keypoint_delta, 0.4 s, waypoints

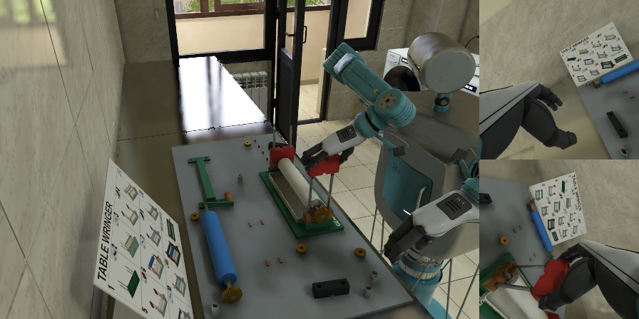R 214 474 794, -15 86 49, -97 -3 -25, 79, tips 15 2 126, 21 95 126, 4 96 125. L 291 462 467, -22 96 16, 89 13 44, 60, tips 15 -9 125, 21 -84 126, 4 -84 126. Base. Camera 713, -1 50 87, 100 2 0

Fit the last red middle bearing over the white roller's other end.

R500510500486501496514501504t500529499i499479501m500487499 L500500500496499498504501502t500500500m500500500
